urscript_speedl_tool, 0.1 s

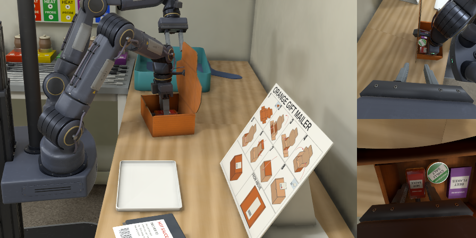R -30 647 1709, 7 100 1, 25 -1 -97, 50. L 2 440 1862, 13 83 -54, -97 -1 -25, 40. Base. Camera 677, 1 37 93, 100 -3 0

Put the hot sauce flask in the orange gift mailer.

speedl(in_tool([-0.003, -0.003, 0.007, 0.00, 0.00, 0.00]), a=5) # right
rq_move(154) # right
speedl(in_tool([0.000, 0.000, 0.000, 0.00, 0.00, 0.00]), a=5) # left
rq_move(163) # left
set_base([0.000, 0.000, 0.00])
